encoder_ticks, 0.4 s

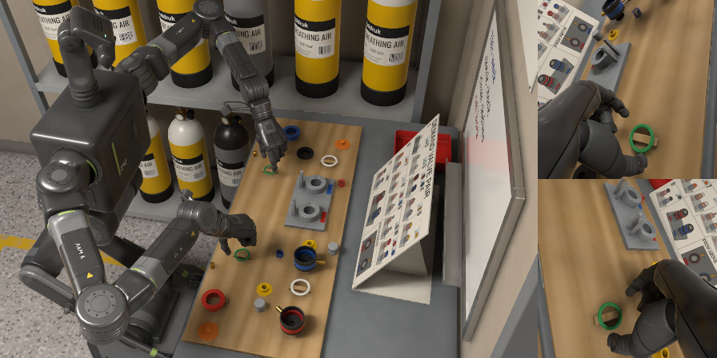R joints 77 53 -85 128 58 -58 33, 393 -102 887, 0 -1 -100, 69 73 -1, 36, tips 15 12 124, 15 82 126, 6 44 74, -10 40 66, -21 39 60. L joints 109 72 -123 123 84 -35 0, 394 229 878, 0 0 -100, -63 78 0, 36, tips 15 -12 124, 15 -82 125, 6 -44 74, -10 -41 66, -21 -39 60. Torso joints 269. Base. Camera 735 -979 2049, -19 68 -70, 97 23 -5
2924,2654,1084,3504,2710,1389,2427,36,15,12,124,15,82,126,6,44,74,-10,40,66,-21,39,60,3284,2870,653,3453,3001,1648,2046,36,15,-12,124,15,-82,125,6,-44,74,-10,-41,66,-21,-39,60,269,0,0,2048

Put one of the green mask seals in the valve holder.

2912,2655,1078,3495,2708,1408,2404,36,15,12,124,15,82,126,6,44,74,-10,41,66,-21,40,60,3285,2870,653,3453,3000,1647,2047,36,15,-12,124,15,-82,125,6,-44,75,-10,-41,66,-21,-39,60,269,0,0,2048
